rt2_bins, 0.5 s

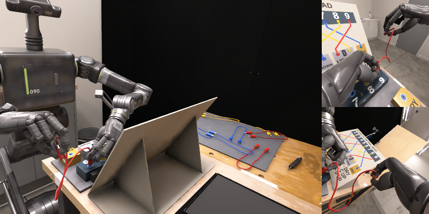R 581 -157 1036, 60 30 -74, 49 59 64, 5, tips 15 35 124, 23 54 125, 6 58 125, -10 43 55, -22 42 51. L 516 -38 940, -13 -66 -74, -91 37 -17, 5, tips 16 -39 123, 24 -59 125, 5 -58 125, -10 -44 55, -22 -42 51. Base. Camera 997 -319 1292, -59 74 -32, 76 64 8

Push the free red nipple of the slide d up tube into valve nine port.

0 128 128 128 128 128 128 255 127 125 129 128 129 128 128 129 128 128 128 128 128 128 128 129 128 122 129 138 128 255 129 120 124 127 133 126 128 132 126 128 129 129 128 128 128 128 128 128
